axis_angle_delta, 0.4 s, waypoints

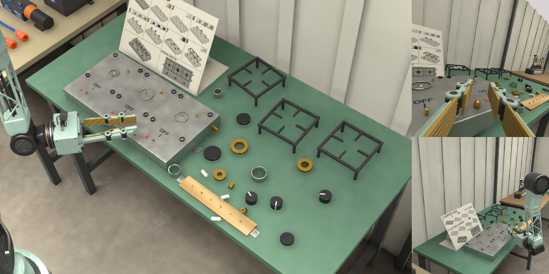R 643 211 104, 80 -60 -8, -60 -80 3, 39. Camera 22 -810 1435, 43 46 -78, 67 -74 -6

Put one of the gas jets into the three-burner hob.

position: 0.2 -0.1 0.3; rotation: 0.33 0.94 0.09 26.3
